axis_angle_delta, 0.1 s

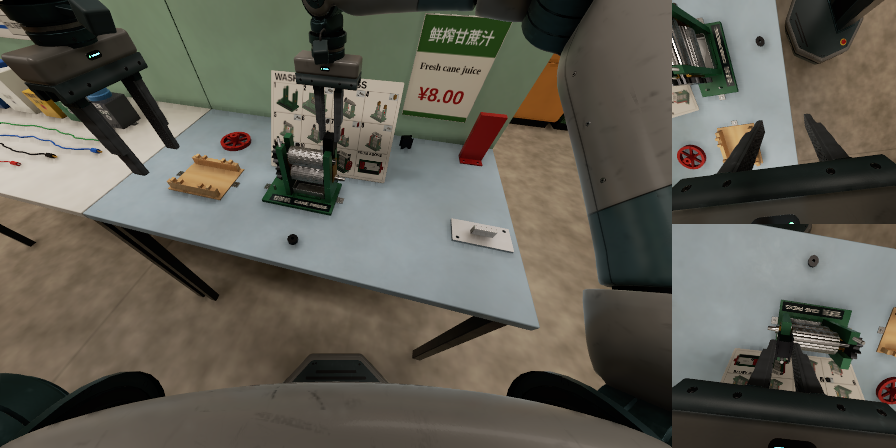R 653 17 1064, 0 0 -100, 26 97 0, 27. L 479 332 1130, 0 0 -100, -97 26 0, 69. Base. Head 0 52. Camera 130 2 1378, 61 0 -80, 0 -100 0

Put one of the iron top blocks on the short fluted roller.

right position: 0.0 0.0 -2.1; rotation: 0.33 -0.93 -0.18 0.1; gripper: 1.6
left position: 0.0 0.0 0.0
base: 0.0 0.0 0.0
